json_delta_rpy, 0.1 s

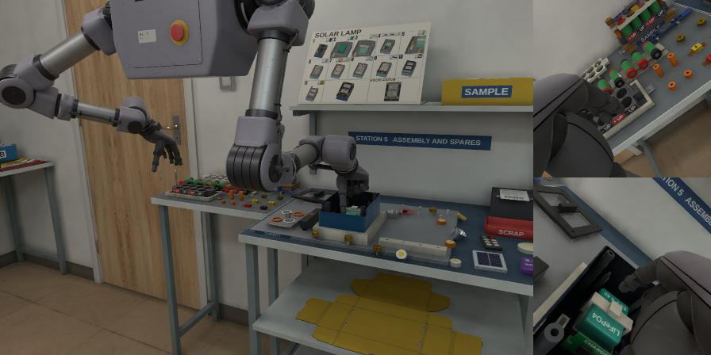R 354 -264 99, 16 -2 -99, 99 6 16, 71, tips 15 -12 123, 26 104 125, 5 44 75, -11 40 66, -27 38 60. L 274 360 178, 0 0 -100, -100 0 0, 96, tips 15 12 123, 26 -105 124, 5 -106 125, -16 -106 122, -40 -102 103. Base. Camera -742 -610 451, 85 48 -23, 49 -87 -3

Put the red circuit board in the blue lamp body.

{"right": {"position": {"x": 14.4, "y": -8.4, "z": 7.4}, "rotation": {"roll": 0.0, "pitch": 0.5, "yaw": -0.6}, "grip": 0.56, "thumb": {"thumb_x": 0.0, "thumb_y": 3.6, "thumb_z": -0.3}, "index": {"index_x": -0.1, "index_y": -3.7, "index_z": 0.2}}}
